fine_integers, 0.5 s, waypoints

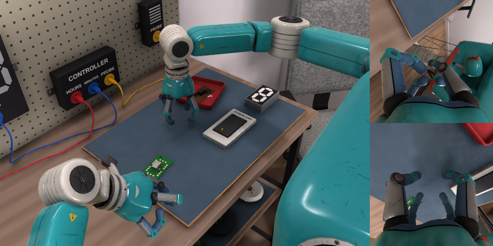R 544 -128 71, 0 1 -100, -100 -3 0, 56, tips 0 -35 123, 35 0 123, 0 35 123, -35 0 124. L 341 160 137, -32 -67 -67, 44 -73 52, 6, tips 0 0 123, 20 0 91, 0 -19 91, -20 0 91. Base. Camera 44 481 696, 48 -60 -64, -80 -60 -3
54388,-12824,7088,-22506,21847,45,5567,0,-3455,12339,3484,0,12337,0,3452,12322,-3451,0,12356,34054,15954,13667,23512,4131,-6119,594,0,7,12299,1960,0,9068,0,-1927,9111,-1952,0,9107,0,0,0

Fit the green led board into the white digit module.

49994,2446,7026,-23049,21292,71,5539,0,-3437,12333,3496,0,12331,0,3411,12312,-3494,0,12354,34037,15955,13671,23510,4131,-6119,595,0,11,12298,1972,0,9061,0,-1963,9137,-1963,0,9099,-4,0,-2
